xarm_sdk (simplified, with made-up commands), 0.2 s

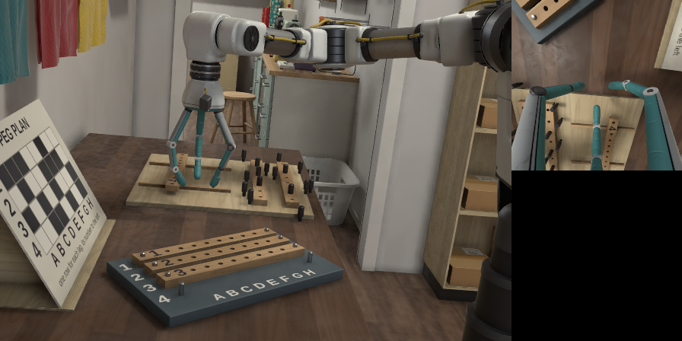R 597 -185 84, 0 1 -100, 93 -36 -1, 54, tips 0 -34 199, 29 17 200, -29 17 199. Base. Camera 471 1026 453, 1 -96 -27, -100 -3 9
arm.set_servo_cartesian([597.1, -184.7, 83.5, -179.7, -0.3, 69.0])
arm.set_gripper_position(265)
arm.move_thumb(0.0, -33.8, 199.3)
arm.move_index(29.0, 17.1, 199.7)
arm.move_middle(-28.9, 16.7, 199.4)
base.move(0.0, 0.0, 0.0)

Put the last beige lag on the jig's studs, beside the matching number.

arm.set_servo_cartesian([620.4, -256.4, 83.1, -180.0, -0.1, 76.5])
arm.set_gripper_position(266)
arm.move_thumb(0.0, -33.4, 200.1)
arm.move_index(28.6, 17.2, 199.7)
arm.move_middle(-29.0, 16.2, 199.5)
base.move(0.0, 0.1, 0.0)
